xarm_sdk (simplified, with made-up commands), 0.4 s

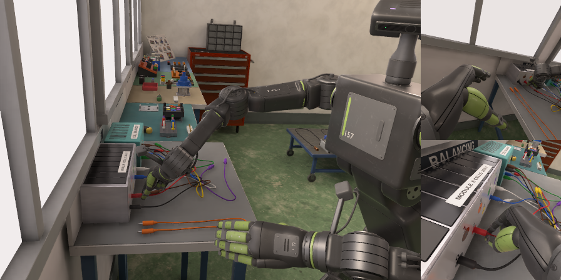R 637 -291 38, 43 -12 -90, -26 -97 1, 0, tips 14 41 123, 16 56 126, 6 45 63, -10 42 56, -22 42 51. L 525 163 191, -2 -85 -53, -96 17 -24, 96, tips 15 12 123, 21 -106 124, 4 -106 125, -13 -107 122, -28 -104 102. Base. Camera 833 654 602, -37 -86 -36, -92 38 6
right.set_servo_cartesian([636.5, -290.9, 37.9, 179.7, -26.4, -14.9])
right.set_gripper_position(0)
right.move_thumb(14.0, 41.0, 123.2)
right.move_index(16.0, 56.0, 125.8)
right.move_middle(6.2, 44.8, 62.8)
right.move_ring(-9.8, 42.2, 56.1)
right.move_little(-22.1, 42.0, 51.0)
left.set_servo_cartesian([525.3, 162.8, 191.1, -156.1, -54.6, -119.8])
left.set_gripper_position(850)
left.move_thumb(15.0, 12.0, 123.1)
left.move_index(21.1, -105.7, 124.2)
left.move_middle(4.0, -106.2, 125.3)
left.move_ring(-12.6, -106.9, 121.5)
left.move_little(-28.2, -104.4, 102.2)
base.move(0.0, 0.0, 0.0)

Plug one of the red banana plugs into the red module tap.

right.set_servo_cartesian([625.9, -294.7, 58.6, 179.8, -27.1, -9.9])
right.set_gripper_position(133)
right.move_thumb(14.9, 22.9, 124.2)
right.move_index(15.6, 70.3, 125.2)
right.move_middle(6.2, 42.8, 72.4)
right.move_ring(-10.0, 40.6, 63.6)
right.move_little(-21.2, 40.0, 56.0)
left.set_servo_cartesian([527.4, 162.5, 190.1, -156.2, -54.6, -119.6])
base.move(0.6, -0.1, 0.1)
